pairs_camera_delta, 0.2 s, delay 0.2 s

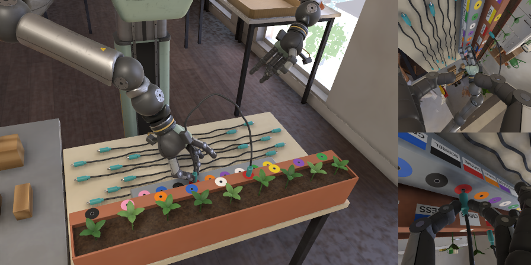R -17 108 834, 44 79 41, 48 -60 64, 6, tips 0 -13 144, 23 78 145, 0 11 146, -23 78 145. L 226 -175 958, -50 85 -15, 37 5 -93, 24, tips 0 22 129, 23 -99 132, 0 -20 131, -23 -103 129. Base. Camera 711, 7 -76 -64

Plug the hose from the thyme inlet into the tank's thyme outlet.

R: position x=+0 y=+5 z=+5 rotation rx=-0.1 ry=+0.0 rz=+0.0 grip=-6 thumb thumb_x=+0 thumb_y=+27 thumb_z=-15 index index_x=+0 index_y=+0 index_z=+0 middle middle_x=+0 middle_y=-42 middle_z=-29 ring ring_x=+0 ring_y=+1 ring_z=+0 | L: position x=+0 y=+0 z=+0 grip=+1 thumb thumb_x=+0 thumb_y=+0 thumb_z=-1 index index_x=+0 index_y=-3 index_z=-3 middle middle_x=+0 middle_y=-1 middle_z=+0 ring ring_x=+0 ring_y=-1 ring_z=+0 | base forward=+0 left=+0 turn_left=+0.0
